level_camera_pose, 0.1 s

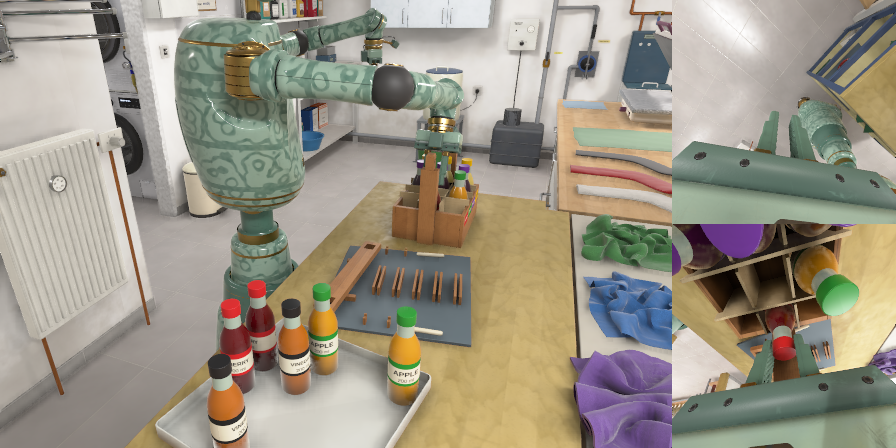R 241 419 1160, -14 93 -35, 92 0 -40, 28. L 134 280 1844, 0 100 0, 9 0 -100, 16. Base. Camera 1440, -1 42 91, 100 2 0
R560605540486593465592500460028 L533570711500600500509500400016 B500500500

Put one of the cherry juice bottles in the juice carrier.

R560605540486593466592500460040
